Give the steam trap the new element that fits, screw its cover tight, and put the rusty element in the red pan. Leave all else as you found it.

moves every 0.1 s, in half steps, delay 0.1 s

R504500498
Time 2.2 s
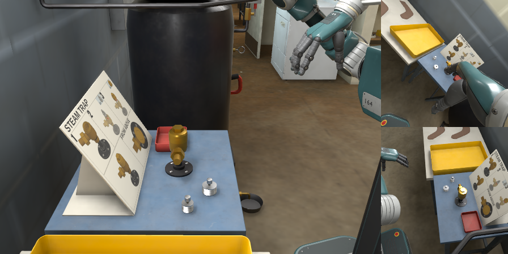C527 R585565459500600500404500472096t515488623i521606624m504606625r487607622l472604602e582526544

B503502498
B510506493
B521511485
B532517477
B541522471
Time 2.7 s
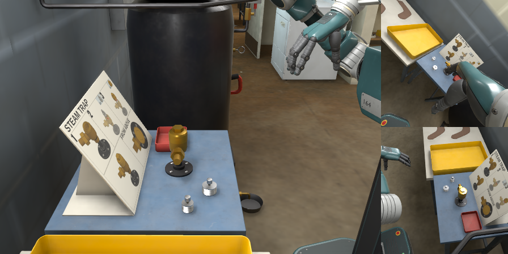C527 R581564458499600499403499475096t515488623i521606624m504606625r487607622l472604602e580526542

B548526466
R500500498 B554528463
B557529461
B557529461
B554527462
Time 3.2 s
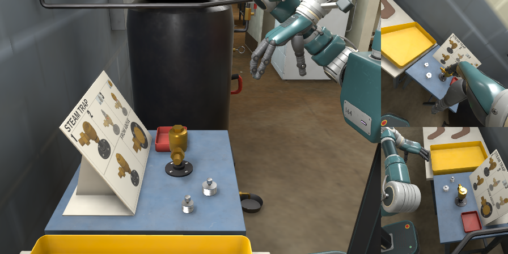C527 R554565449500600500401500487096t515488623i521606624m504606625r487607622l472604602e565527535

B549525464
B543522469
B535519475
B525514482
B514508489
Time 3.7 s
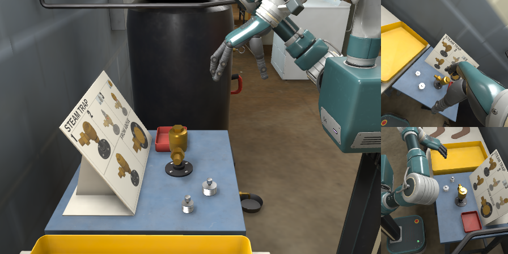C527 R531565446500600500400500498096t515488623i521606624m504606625r487607622l472604602e550526529

hold
hold
hold
hold
hold
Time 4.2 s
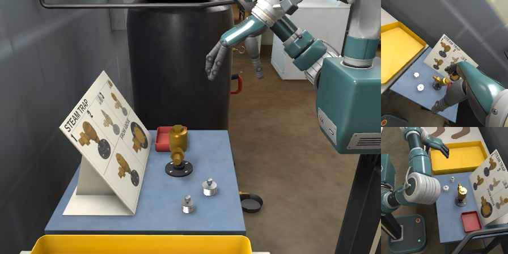C527 R529564446499600500400499499096t515488623i521606624m504606625r487607622l472604602e548526529

hold
hold
hold
hold
Rr500499500
Ri501500500m501500500r500482501l500495503
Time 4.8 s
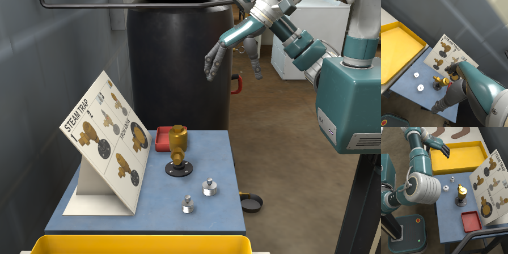C527 R529565446500600500400500499096t515488623i521606624m504606625r487607622l472604602e548526529

Ri502500500r501452490l503467506
Ri502500500m502500500r502438461l507440489
Rr502457450l507444460
Rr501484462l502472455
Rr501498481
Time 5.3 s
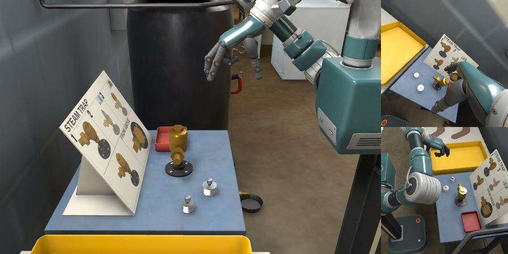C527 R529565446500600500400500499096t515488623i523606624m506606625r489540579l478538579e548526529

Rl501500492
R502500498500502500500t500502501i500495501m500498500r500500496l501500496
R498504500500514500500t500507501i500492501m500492500
R492510505502532500500t500511501i501493501m500488500e515478483
R483518511502562500500t500507501i501495500m500495500r500500499l500500499e539448463
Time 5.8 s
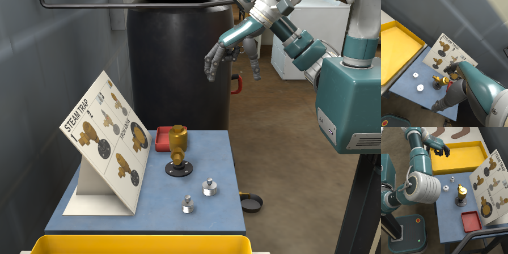C527 R528565446500600499400500505092t515493624i523599625m506601625r490540567l479539560e548526528

R477526518502590500500t500505500i500496500m500495500e551434441
R472530524500610502500t500508501i500496500m500496500l500500499e549438422
R466532527502618502500t500501500i500499500m500499500e525464416
R464532529502622502500t500499500m500499500e499490420
R464534527500622500500e480510427
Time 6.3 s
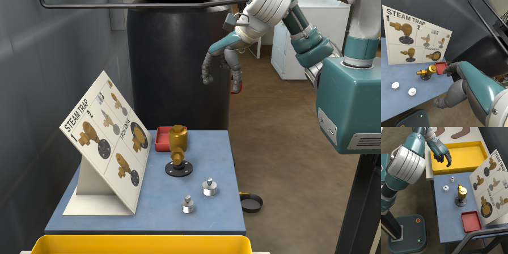C527 R521572452500600500437500578077t515501625i524594626m506594625r490540566l478539559e558514513

R466534527500622500500e471520440
R468534527502620500500e464528453
R470534529502620502500e461534467
R468536529502620502500e460538483
R468534529500620500500
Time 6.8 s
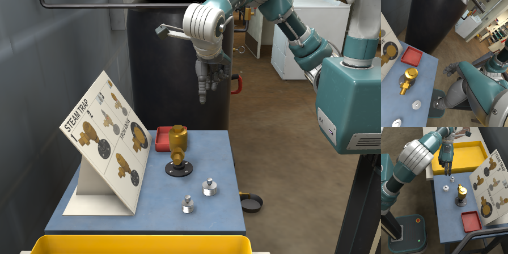C527 R513580458500600500526500596079t515500625i524594626m506594625r490540566l478539559e551518500

R466534527500620500500e450550526
R468534527500620500500e441568563
R468536529500622500500e445574587
R469536531500622500500e466562595
R469532531500622502500
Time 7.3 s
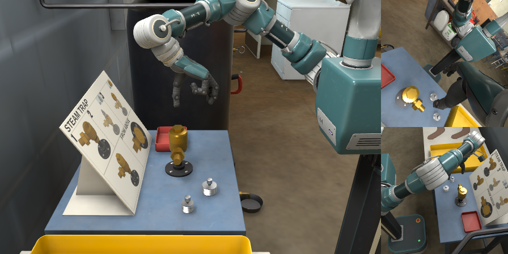C527 R503590466501600500599499515079t515500625i524594626m506594625r490540566l478539559e539532509

R470532527500620502500e504528596
R470532527500620502500e513532607
R468534525500616502500e521536611
R470530525500610502500e533526602
R477522518498588502500e531516576
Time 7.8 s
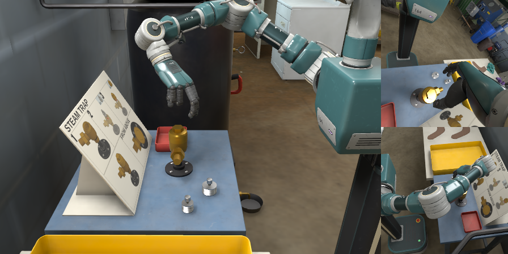C527 R495599473501600500564500423079t515500625i524594626m506594625r490540566l478539559e540540534

R487514511498560502500e523516554
R494506503500530502500e511514531
hold
R500498496500502502500
R502498498
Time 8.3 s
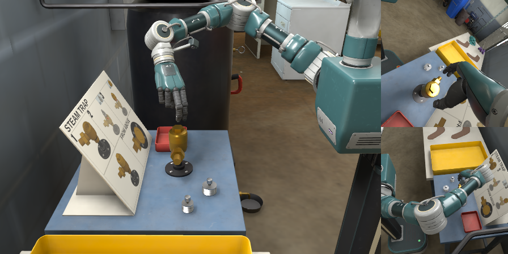C527 R492601476501600500532500405079t515500625i524594626m506594625r490540566l478539559e544543546

hold
hold
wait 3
R504500496
R506498496
R506498496
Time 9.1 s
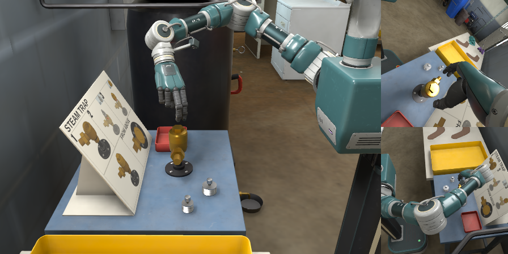C527 R492601476500600500532500405079t515500625i524594626m506594625r490540566l478539559e544543546

hold
hold
R504512498t500501500i500498500m500498500
R504528500t500503500
R506552499t500515501i499493501m500492500r500501498l501500499
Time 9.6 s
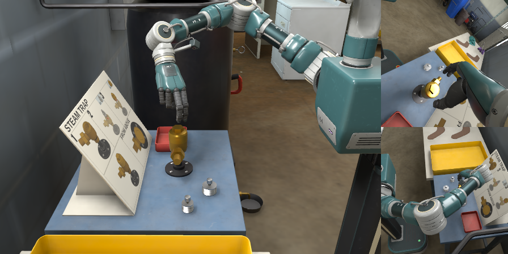C527 R492603475500600500532500405077t515500625i524593625m506593625r490540566l478539559e544543546

R506568499t499500500i500499500m500499500r500500501l501500500
R506572499t500509500i500494500m500495500r500500499l500500499
R504562500t500497499i500501499r500500501l500500501
R504544498t500500499i500497500m500495500
R504528496t500501499i500496500m500495500
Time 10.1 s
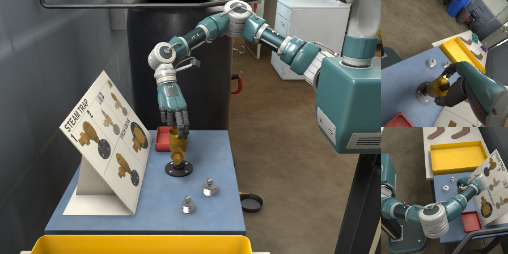C527 R493617476500600500532500405063t515509625i524587626m506587625r490540565l479539559e542550548

R502512498t500504500m500495500
Rt500505500i500496500m500495500
Rt500505500i500496500m500495500
Rt500504500i500495500m501500500
Rt500504500i500495500
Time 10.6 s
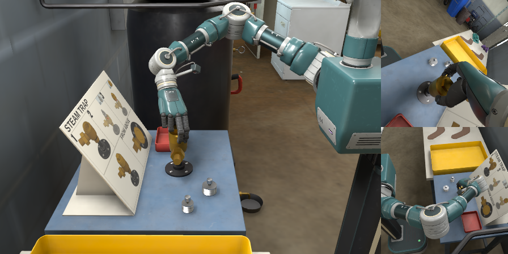C527 R493621476500600500532500405054t515512624i523581626m506581626r490540566l479539560e541551548

Rt500499500i500495500
Rt500507500m500494499l500500499
Rt501524496i499488498m499486497r500500497l500500498
Rt503539489i498481496m499480494l501500497
Rt504542486i498479495m499479493r500500497
Rt504543486i498477495m499477493r500500497l501501497
Rt504542486
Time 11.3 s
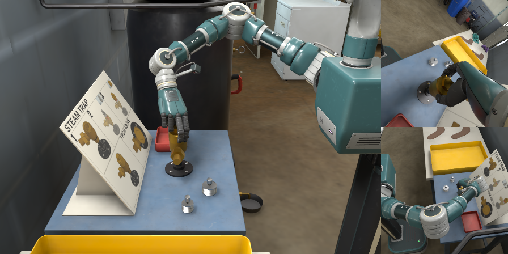C527 R493621476500600500532500405048t515516624i524578625m506580625r490540563l479539557e541551548

Rr500500497l500500498
R502498498500496502500r500501497l500500498
R502498498500492500500
R502498498500482500500r500501497l500501498
R502498498500470500500
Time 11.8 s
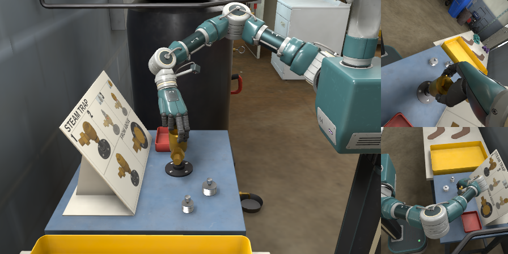C527 R493621476500600500534500406048t516516625i524578625m506580625r490541559l479540553e541552547

R502498498500454500500
R504498498500438500500t499542485r500501499l500501499
R504498498502418500500
R504498498500402500500t495542485l500501499e455518418
R504498498500390500500r499501499
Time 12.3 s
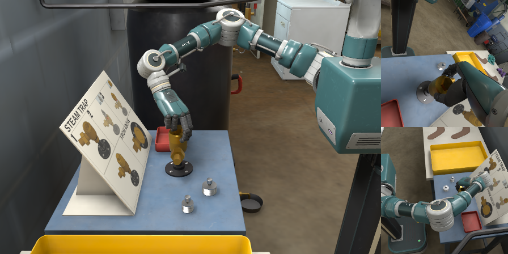C527 R492621476499600500570500429047t521516625i524578625m504578625r490542557l478542552e535556539

R502498498500386500500
R502498496502384500500
R501498494502386500500
R501498494502386500500e493490440
R503498494500384500500
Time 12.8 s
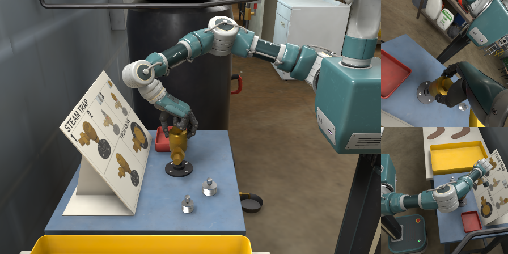C527 R492621476500600499600500507048t516515624i524577626m505579625r490543556l478542551e527558520

R503498494500384500500
R505498494500384500500
R505498494500386500500e510472503
R505498494500384500500
R507498493500384500500e524450520
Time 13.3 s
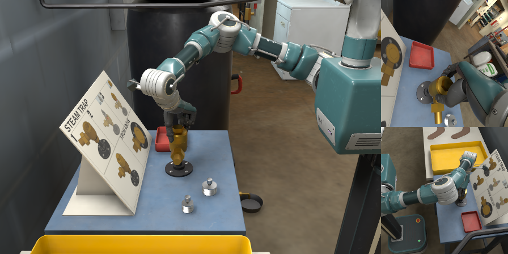C527 R492621476500600500541500591048t516515624i525577626m505579625r490543556l478542551e528553515

R508498495500384500500e531446531
R508498495500384500500
R508498497498384500500
R508500497498384500500t499542486m501478493
R508500497498386500500
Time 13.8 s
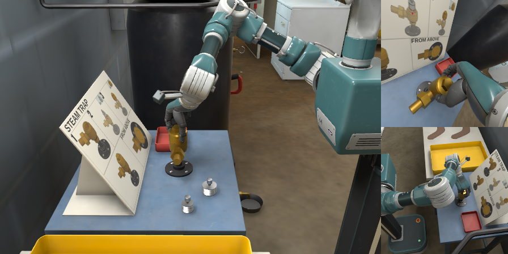C527 R492620475500600500446500584048t516515624i525577626m505579625r490543556l478542551e535543525

R510500497498386500500
R510500499498384498500
R508500501498386498500
R508500501498390498500
R508500501498408500500t500522495i498489498m500488497e540532569
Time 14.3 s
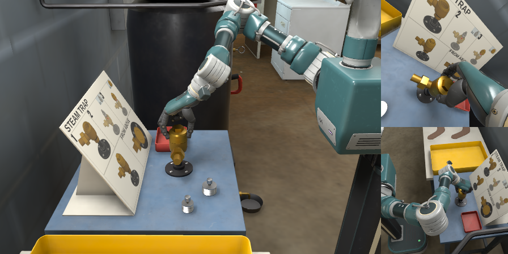C527 R492620475500600501401500512048t514516624i525577626m507580625r490543556l478542551e544547549

R506500501498432500500t500499500i500499500m500499500e528522544
R504498500498460500500i500501500m500501500
R504500500498482500500t499498500i500501500
R504500498t499499500i499501500m500501500
Rt499498500i499501500m500502500
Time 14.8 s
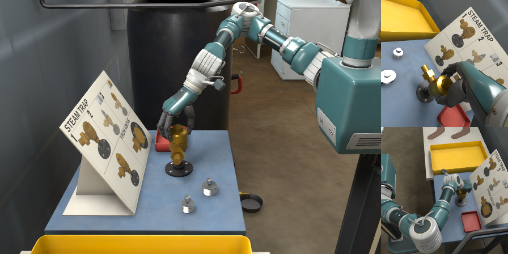C527 R493620475499600501412500453053t514513624i526580626m507582626r490543556l478542551e550552559

R504500498498500498500t500492500i499507500m500508500r500500503l501498502
Rt501489500i498513500m499513500r500499504l500499503
R502498498t501492500i499510500m499509500r500498507l501498505
R502498496500502500500t501497500i499502500m500502500l500499503
R502498496502514500500m500497500r500500504
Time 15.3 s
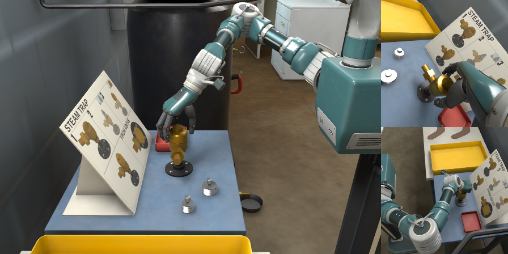C527 R493620476500600500412500452075t514503624i524592626m506594626r490541560l478540554e551552559

R504500498502532500500m500496500r500500502l500500502
R504500498500564500500r500500502
R502500498500592500500e465468439
R502498496502612500500r500500502l501500502
R500498496502620502500
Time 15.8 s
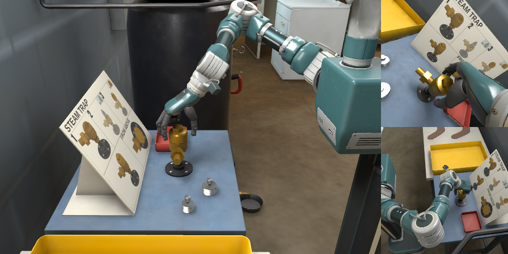C527 R493620476501600499401501490072t515503624i524590626m506590626r490541565l478540558e546549553

R502500498502624502500e450478390
R500498500502624500500l500499501
R502498498502624500500
R502498498502624500500
R504500498502624498500e467522423
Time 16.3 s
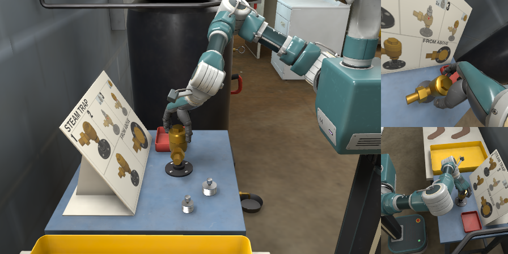C527 R493620475500600499441501581072t515503624i524590626m506590626r490541566l478539560e535544528

R504500498502624498500
R502500498502624500500
R502500498500624500500
R502500500500622500500e485534483
R502500500500622500500
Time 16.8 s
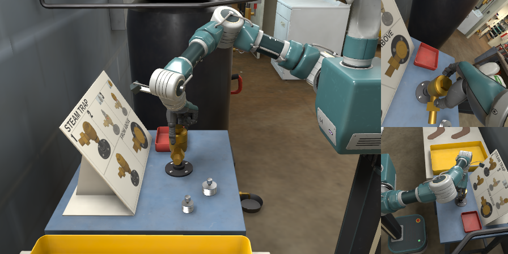C527 R493620475500600500533500594072t515503624i524590626m506590626r490541566l478539560e529551514

R502498498500622500500
R502500498500624500500
R502500500500624500500e506512552
R502500500500624500500
R502498500500622502500
